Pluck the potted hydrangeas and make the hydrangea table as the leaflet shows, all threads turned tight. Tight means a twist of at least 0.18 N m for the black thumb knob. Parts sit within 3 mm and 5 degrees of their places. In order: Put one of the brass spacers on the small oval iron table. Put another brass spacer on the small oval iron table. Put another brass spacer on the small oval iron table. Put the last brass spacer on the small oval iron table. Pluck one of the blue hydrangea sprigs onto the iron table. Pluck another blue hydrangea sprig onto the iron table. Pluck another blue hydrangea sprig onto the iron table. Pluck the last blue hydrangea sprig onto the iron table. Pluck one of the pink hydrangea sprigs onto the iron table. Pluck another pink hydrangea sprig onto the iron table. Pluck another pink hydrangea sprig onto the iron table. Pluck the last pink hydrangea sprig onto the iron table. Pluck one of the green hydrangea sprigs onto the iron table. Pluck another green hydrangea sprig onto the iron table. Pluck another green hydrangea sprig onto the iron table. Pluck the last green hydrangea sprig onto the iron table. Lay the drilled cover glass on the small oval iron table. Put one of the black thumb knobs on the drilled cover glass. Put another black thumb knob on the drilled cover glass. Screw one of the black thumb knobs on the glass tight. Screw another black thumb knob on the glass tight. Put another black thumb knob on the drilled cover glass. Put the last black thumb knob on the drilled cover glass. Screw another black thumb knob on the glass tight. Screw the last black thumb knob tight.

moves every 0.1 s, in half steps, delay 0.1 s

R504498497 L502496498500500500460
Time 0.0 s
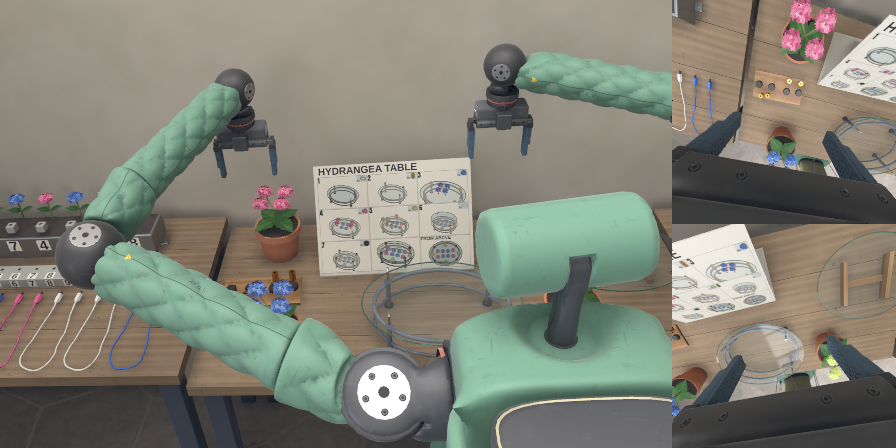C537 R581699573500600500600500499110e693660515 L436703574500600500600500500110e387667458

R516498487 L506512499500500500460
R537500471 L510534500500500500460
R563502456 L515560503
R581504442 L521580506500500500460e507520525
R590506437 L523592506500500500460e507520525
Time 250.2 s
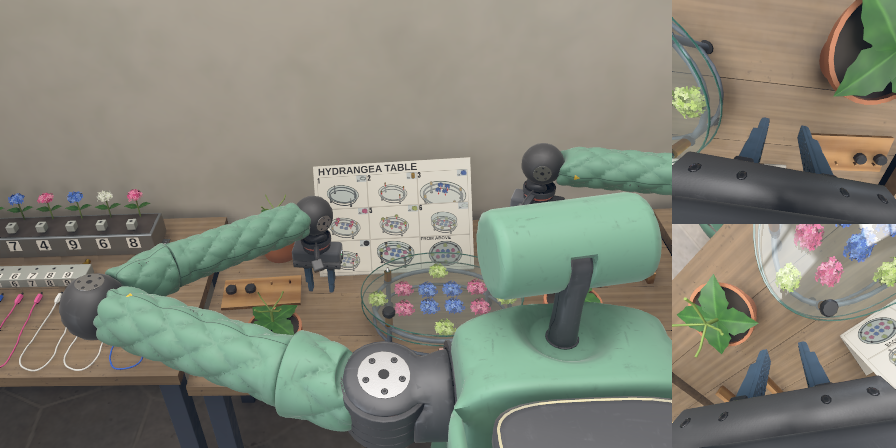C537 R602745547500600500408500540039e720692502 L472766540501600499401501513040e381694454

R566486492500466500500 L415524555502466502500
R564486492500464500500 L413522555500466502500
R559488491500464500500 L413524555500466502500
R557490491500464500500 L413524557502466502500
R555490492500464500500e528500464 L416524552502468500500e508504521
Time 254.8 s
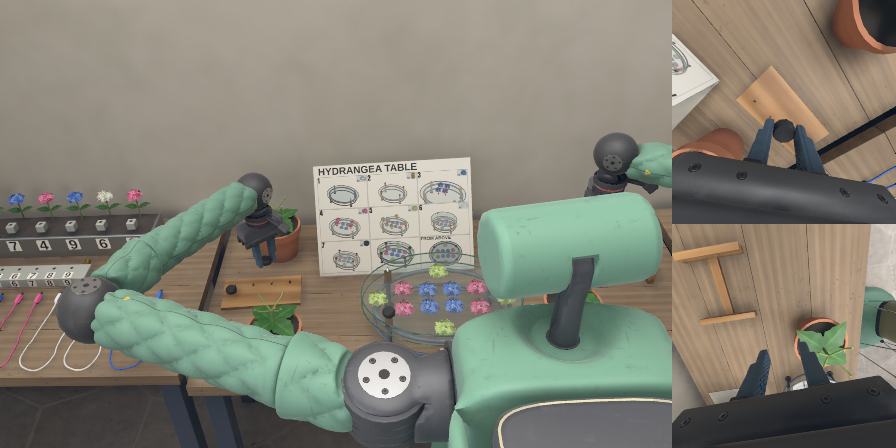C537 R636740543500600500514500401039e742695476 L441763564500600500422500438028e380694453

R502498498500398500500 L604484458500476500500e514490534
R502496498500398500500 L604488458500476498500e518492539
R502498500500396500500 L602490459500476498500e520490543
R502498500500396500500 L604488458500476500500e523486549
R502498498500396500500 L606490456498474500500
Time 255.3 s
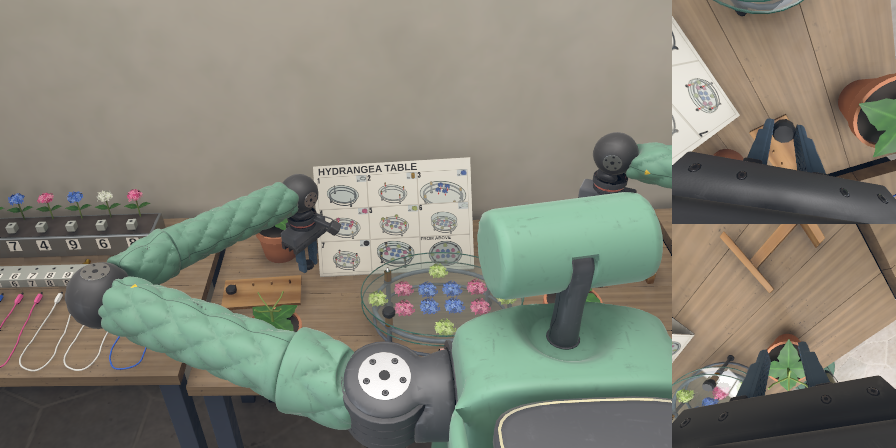C537 R636740543500600500590500457039e742696476 L469759553500600501438501421028e383691459

R502498498500398502500e493502507 L604492458498474498500
R502498498500398500500 L602492459500476498500
R502496498500396500500 L604490456500476500500e539486566
R500496498500404500500 L602488457500474500500e543486569
R500498498500440500500 L604490458500474498500e550484572
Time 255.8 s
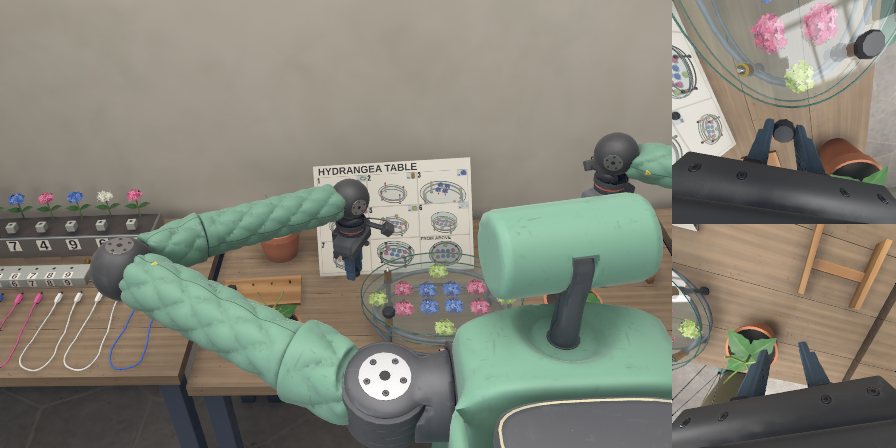C537 R636739543500600500586500551039e742697476 L497758542499600500459500409028e391688473

R500500498500480500500 L602492459500476498500
L604490458500474500500
L604488458500474500500
L600490459500474498500e571486576
R499496496 L602490457500474498500e577484577
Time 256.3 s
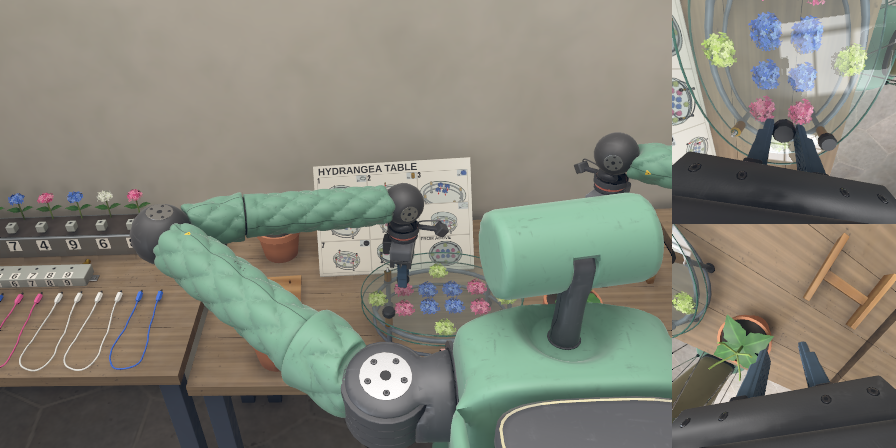C537 R636740544500600500576500565039e742698476 L526756531499600500482500402028e405684492

L602490457500476498500e585482576
L600492459500476498500
L602492459500474500500
L600490457500474500500
L602490457500474498500e603490564
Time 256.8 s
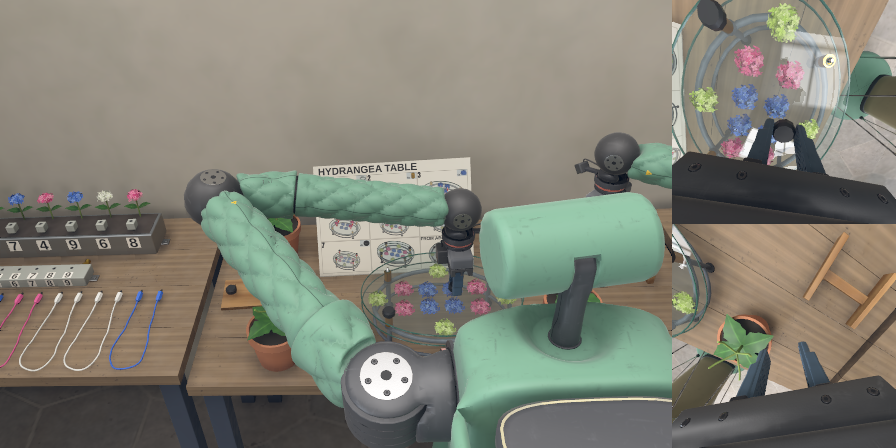C537 R636740543500600500576500565039e742697476 L554754520499600500507500400028e428678512

L596490460500476498500e602488556
L579492465500480498500e585492543
L556494475500486498500
L528496487500492498500
hold
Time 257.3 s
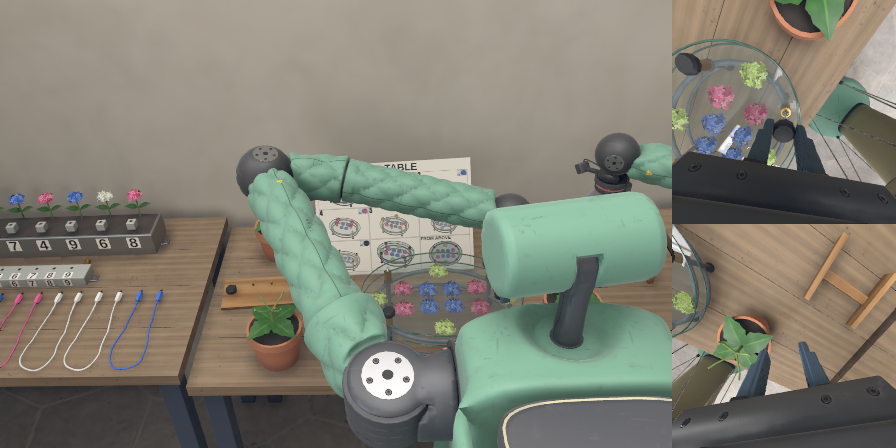C537 R636740543500600500576500565039e742697476 L576752511500600500525500403028e452674525

hold
hold
hold
hold
R498498498 L498498498
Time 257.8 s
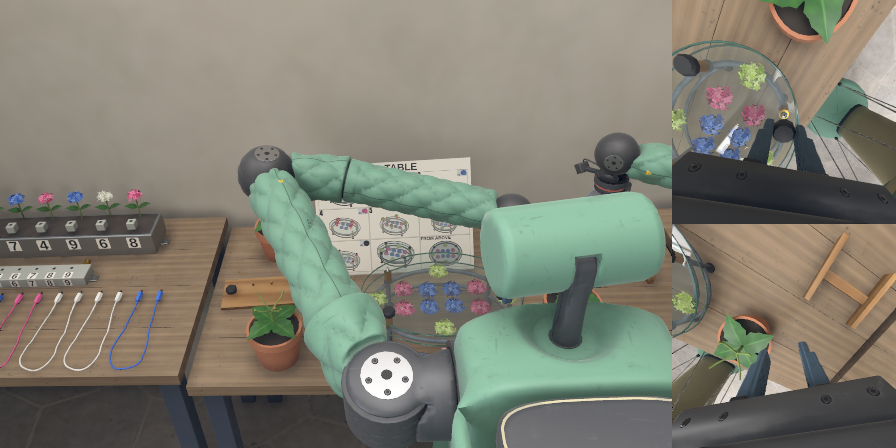C537 R636740543500600500576500565039e742697476 L576752511500600500525500403028e453674526

R496498499
L496498499
hold
hold
hold
L500516498
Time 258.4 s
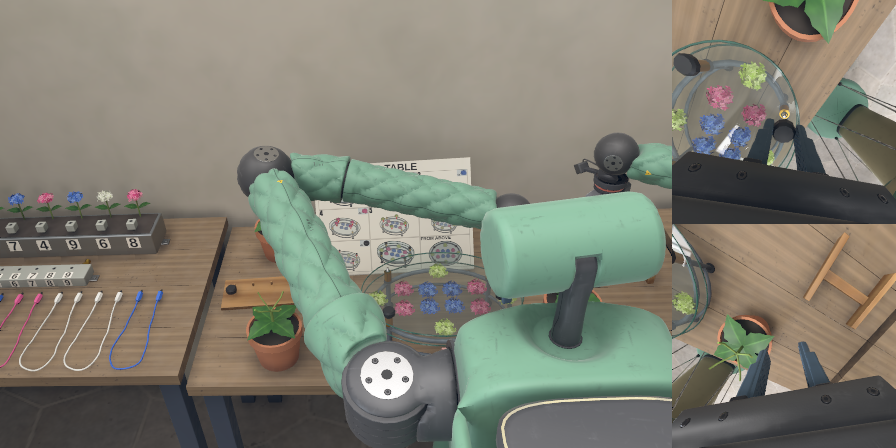C537 R636740543500600500576500565039e742697476 L576752511500600500525500403028e453674525

L499534496
L497538496
L498530498
L500522498
L500514498
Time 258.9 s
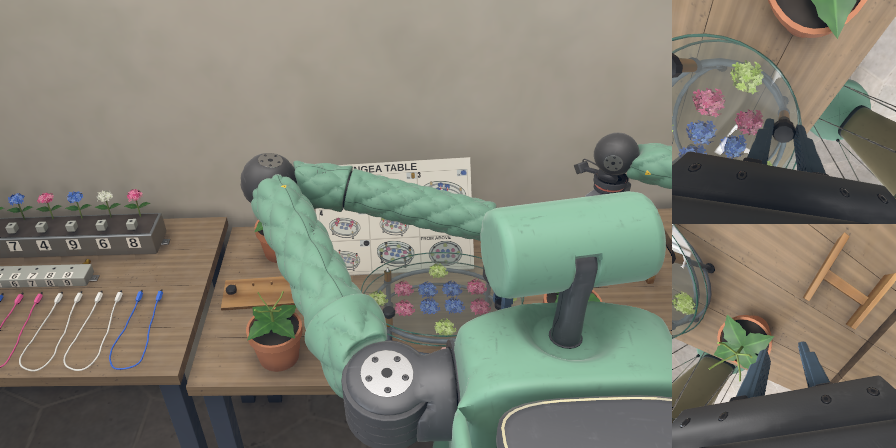C537 R636740543500600500576500565039e742697476 L576761511500600500525500403028e454679527

L498510498
L498508498
L498504498
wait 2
L500502498500500500511
hold
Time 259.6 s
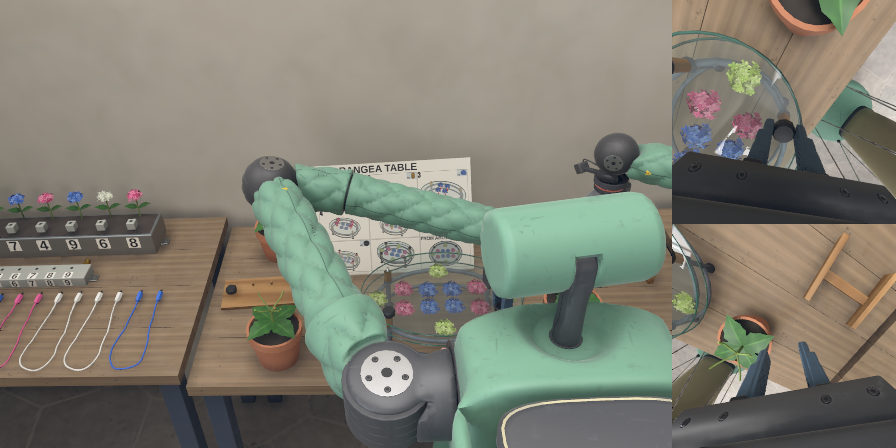C537 R636740543500600500576500565039e742697476 L576763511500600500525500403028e454681527

hold
hold
L498482498
L495454497e495474493
L480438504500494500500e477464484
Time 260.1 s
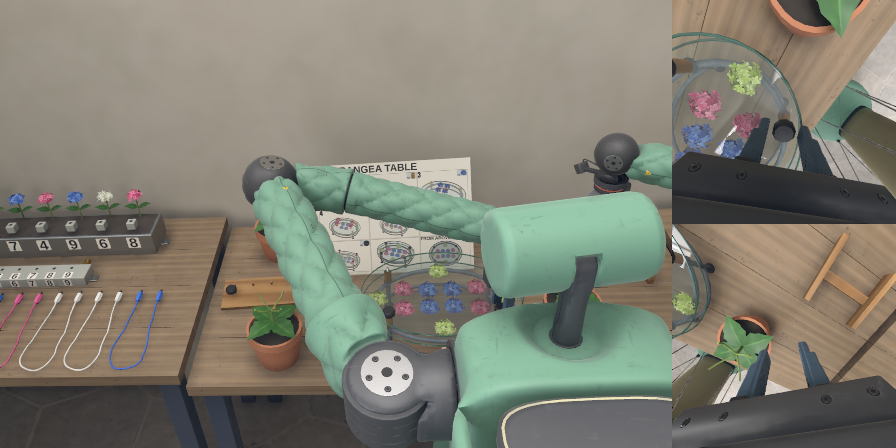C537 R636740544500600500576500565039e742697476 L576761511500600500525500403039e454681527

L452436515500486500500
L421450525500480500500
L402474530500478500500
L399494535500478500500e404510443
L397506535500478500500e407514438
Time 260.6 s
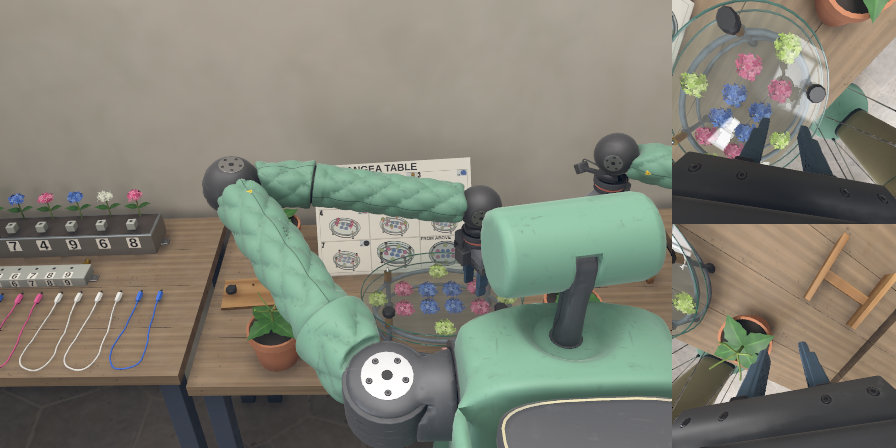C537 R636740543500600500576500565039e742697477 L558750518500600500540500408039e436674517

L400512533500480502500e416522440
L399514535500480502500e415526436
L397516535500478500500e420528433
L398516533500478500500e429526434
L397516535502476502500e435524435
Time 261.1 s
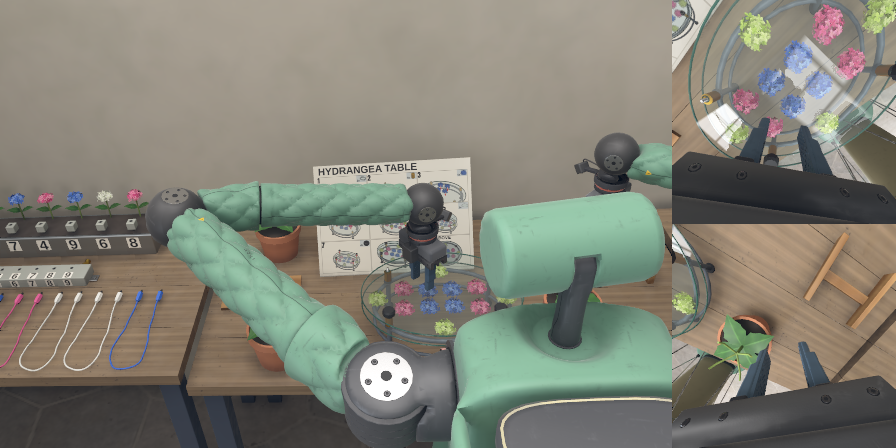C537 R636740543500600500576500565039e742697476 L530754528501600500558499418039e412679498

L399514535502476502500e441524436
L397514535500476500500e445524435
L398516533500478500500e454522439
L401516535500478502500
L401516535500478502500
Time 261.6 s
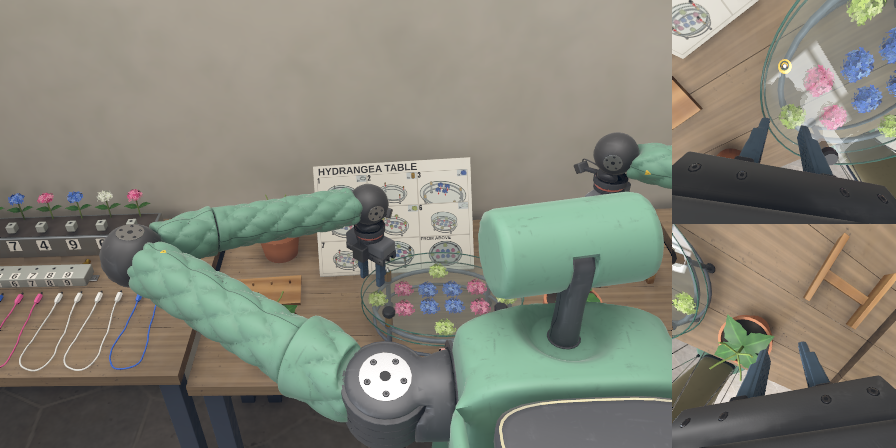C537 R636740543500600500576500565039e742697476 L502759538500600500574500433039e394685478

L399514535500476500500
L400514533500478500500e473518454
L400514533502478502500e478514459
L401514535502478502500e481510463
L399516535500476500500e486510470
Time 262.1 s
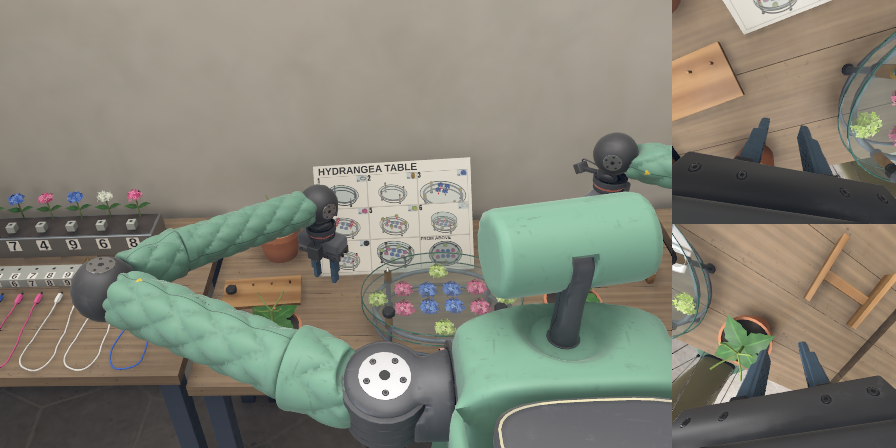C537 R636740543500600500576500565039e742697476 L474763548500600500587500450039e384690462

L399516535500476500500
L401514535500478502500
L403514534500478502500
L401516535500478502500
L401514535502480502500e497504492
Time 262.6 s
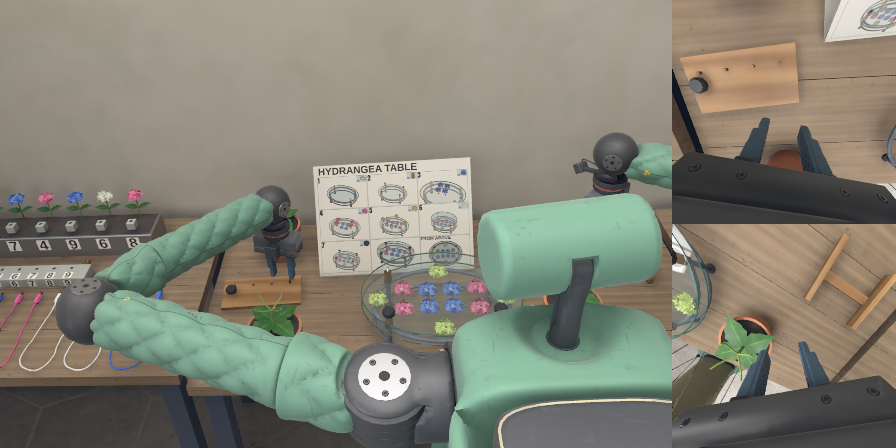C537 R636740543500600500576500565039e742698476 L446769558500600499596499470039e380694452

L401514535502482502500
L401516535500482500500
L407522534500482500500
L409524533502478502500e508502519
L426528526500476502500
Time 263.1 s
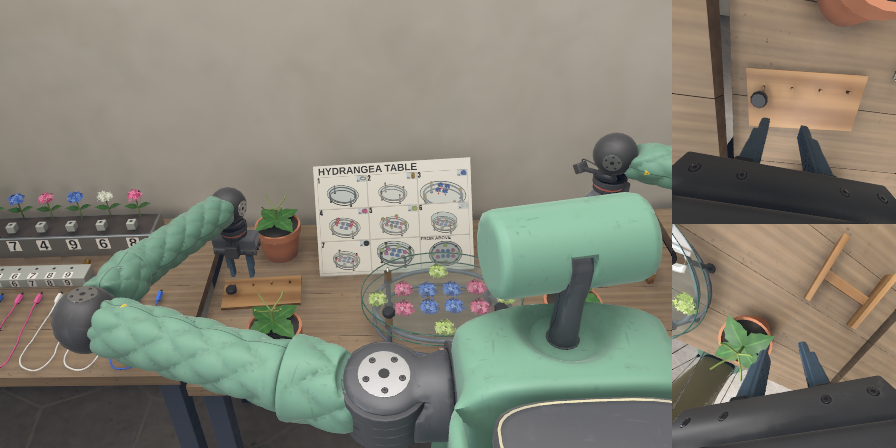C537 R636740543500600500576500565039e742697476 L419775568501600500599499488039e379696449

L456530514500476502500
L483524505502482502500
hold
L502498498
L504494497500500500500
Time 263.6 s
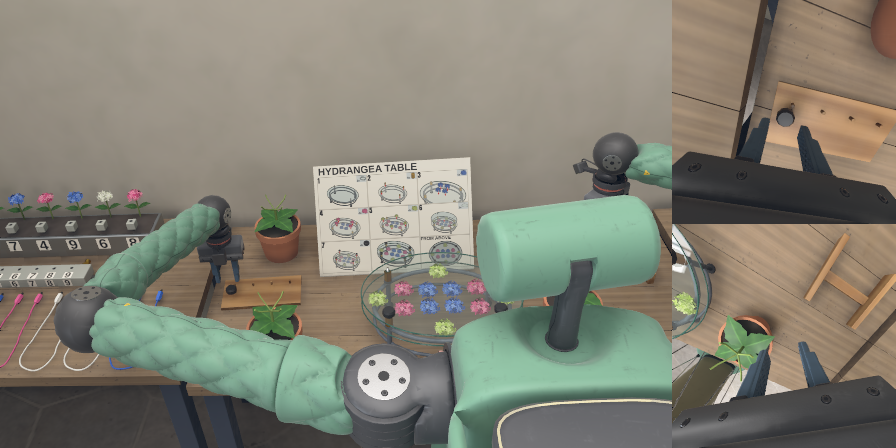C537 R636740543500600500576500565039e742698476 L410781571500600500600500503039e379697450

hold
L502504500
L502520500
L502532500500498500500
L502534498
L502528498
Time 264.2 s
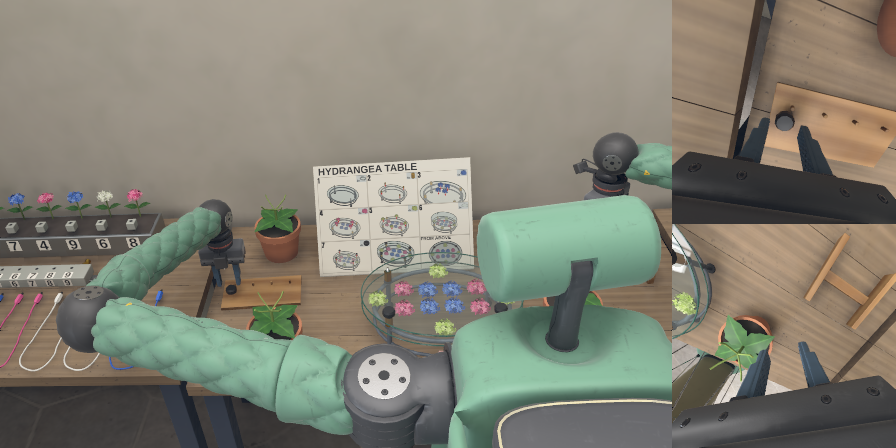C537 R636740543500600500576500565039e742698476 L410786571500600500600500504039e380698452

L502520498
L504512497
L504504497
hold
L500496498500500500461
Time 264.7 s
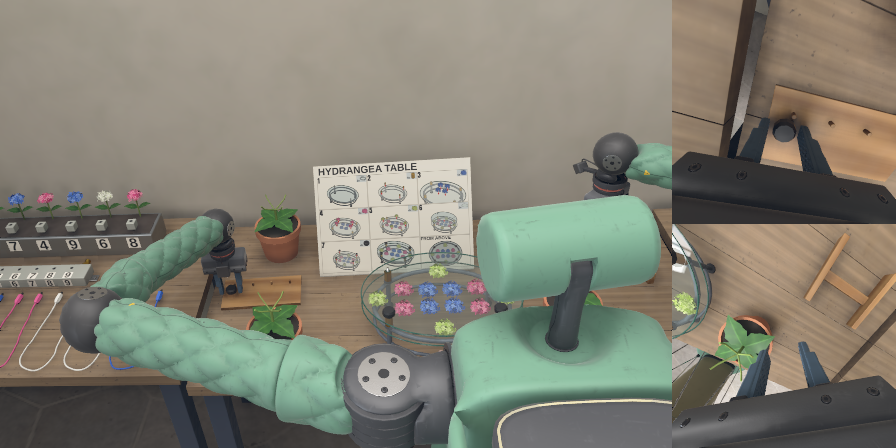C537 R636740543500600500576500565039e742698476 L410792571500600500600500504039e380700453

hold
hold
hold
hold
hold
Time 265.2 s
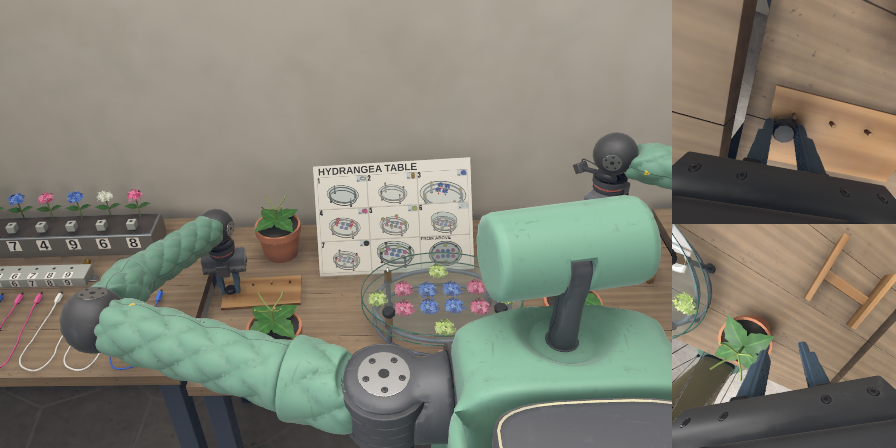C537 R636740543500600500576500565039e742698476 L410792571500600500600500504028e380700453

hold
hold
hold
L504494497
hold
L504494497
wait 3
R490492492500488500500 L504470499
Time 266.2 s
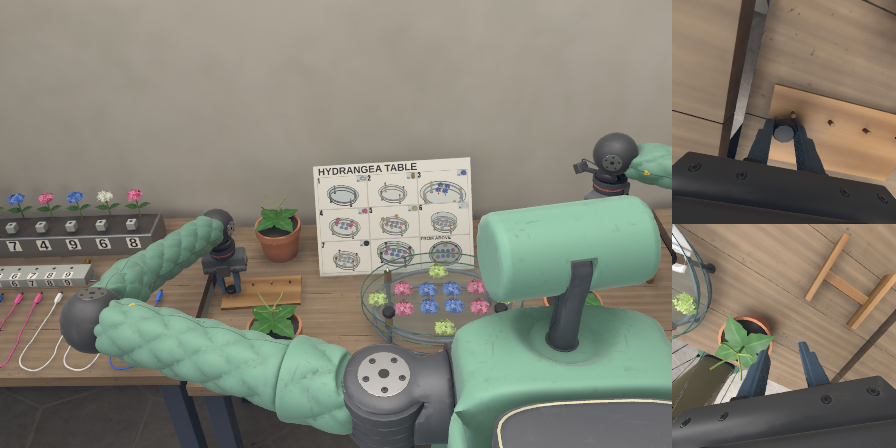C537 R636740543500600500576500565039e742698476 L411792571500600500600500504028e380700453

R474488482500478500500 L508446499
R447496467500472500500 L521440494500490502500e503482506
R425508455500468500500 L537448489500480500500
R412516451500470500500 L559450489500474500500
R407520450500476500500e449506566 L573456486498468500500
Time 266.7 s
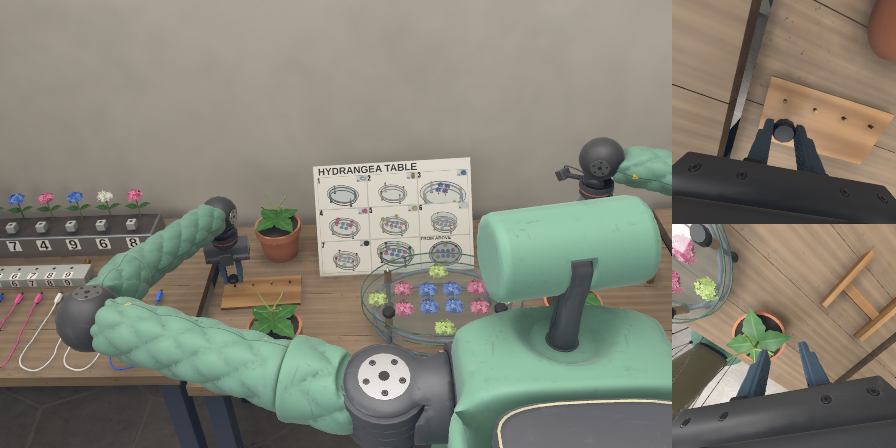C537 R624739537500600500562500579039e737698483 L415781570500600501599500512028e379697451

R407522448500476502500e441504568 L587460486500468500500
R409522448500474502500 L594464482500470500500
R406524444500470500500 L600464481500472500500e514482534
R407522448500468500500 L598470482500472498500
R407522448498466502500 L598472482500470498500
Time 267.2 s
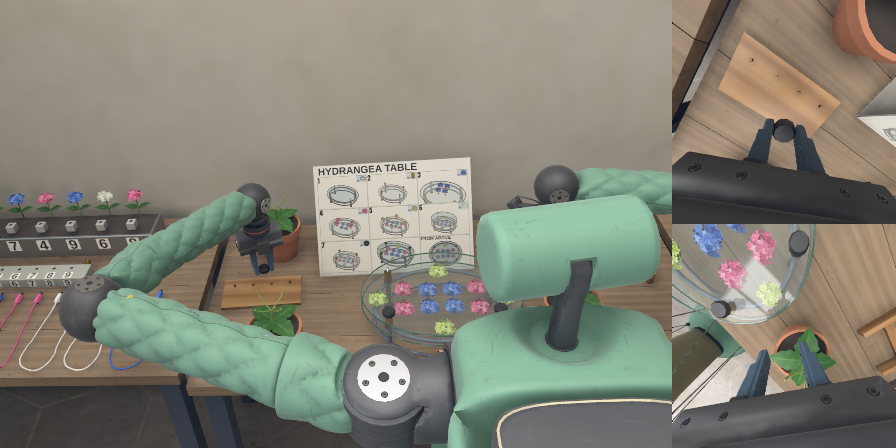C537 R598746523501600500540499592039e722700501 L438771566499600500592500540028e381693455

R411522449498468502500 L596474480500466500500
R429518458500474500500e427510554 L598472482500464500500e526486552
R445512467500480500500 L600472481500464500500e528480554
R474504482500490502500 L598474482500466500500e531480555
L602472481500466498500e533484557
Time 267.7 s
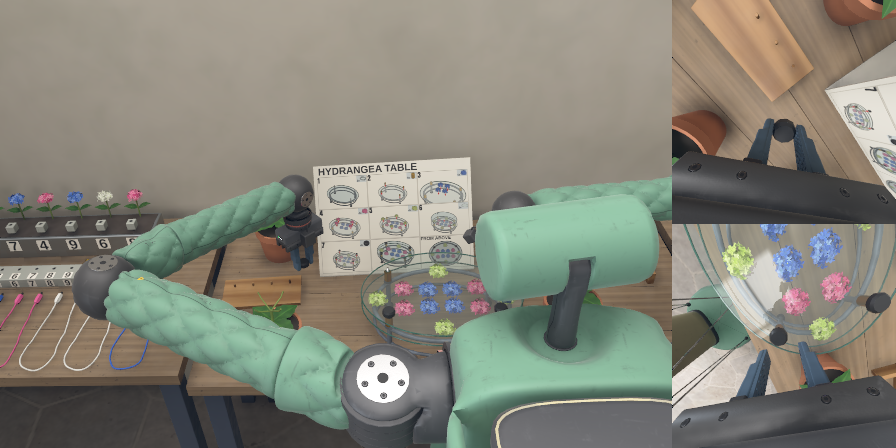C537 R576752512501600500514500599039e702702517 L465764562499600500575500566028e386689465

L600472481500466498500e533484555
L598472482500464500500e540482562
L596474482500464500500e540482560
R500498498 L596474482500466498500e546482563
L598474480500466498500e551480564
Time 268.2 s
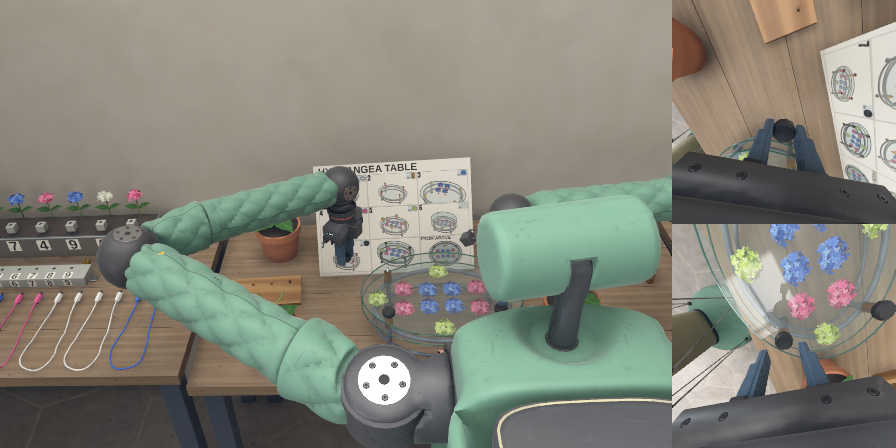C537 R576752511500600500512500599039e701703518 L492758557500600500549500587028e395684478

L596474482500466500500
L579478485500472500500
L555484488500480500500
L529490493500488500500
L509496496
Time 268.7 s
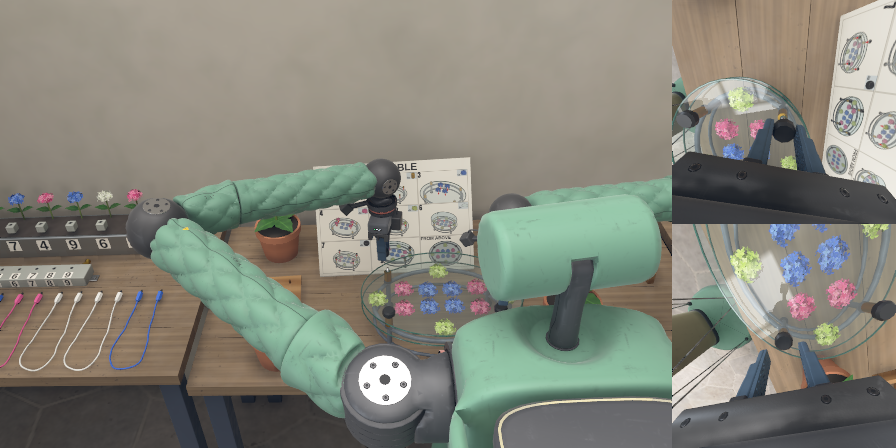C537 R576752511500600500512500599039e700703518 L514753553500600500523500597028e405679491

hold
hold
hold
hold
R504498497
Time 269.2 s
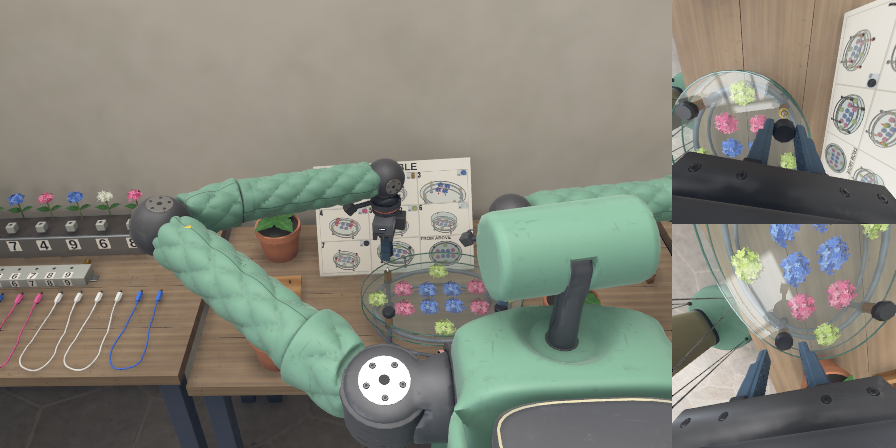C537 R575752511500600500513500599039e700703518 L515752553500600500522500598028e406678492

R504498497 L502496498
hold
hold
R502514498 L502514498
R502530498 L502532498
R502538500 L502538500e506518513
